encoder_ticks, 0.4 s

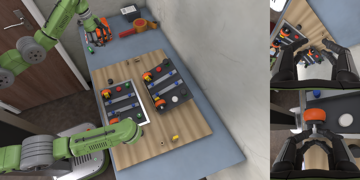R joints 7 -20 89 19 66 -131 47, 436 -164 52, -23 34 -91, 97 -4 -26, 8, tips 18 -11 146, 18 13 147, -18 5 145, -18 -4 145. L joints 19 -10 94 37 75 -145 -88, 537 281 249, 22 -22 -95, 70 72 0, 36, tips 18 26 146, 18 -26 147, -18 -26 146, -18 26 147. Torso joints 708. Base. Camera 504 -413 856, 12 48 -87, 93 -37 -8
2128,1818,3064,2264,2796,561,2582,8,18,-11,146,18,13,147,-18,5,145,-18,-4,145,2266,1932,3117,2467,2902,401,1047,36,18,26,146,18,-26,147,-18,-26,146,-18,26,147,708,0,0,2048

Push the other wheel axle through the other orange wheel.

2119,1817,3066,2263,2796,566,2588,0,18,21,126,19,-32,114,-18,-34,115,-18,34,115,2266,1931,3117,2467,2902,401,1047,36,18,26,147,18,-27,147,-18,-27,146,-18,27,147,708,0,0,2048
